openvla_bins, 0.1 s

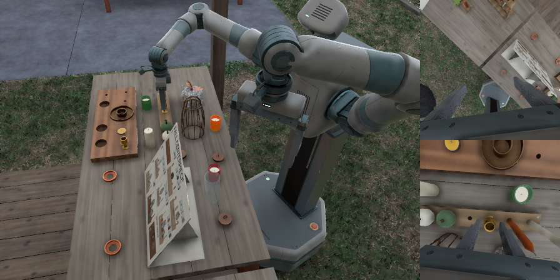R -227 -181 1591, -1 72 70, -10 -69 71, 50. L 121 26 759, -1 72 70, -89 -32 32, 128. Base. Camera 1065, 2 -72 -70

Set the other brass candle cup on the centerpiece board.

128 128 129 128 128 128 99 128 128 128 128 128 128 255 128 128 128
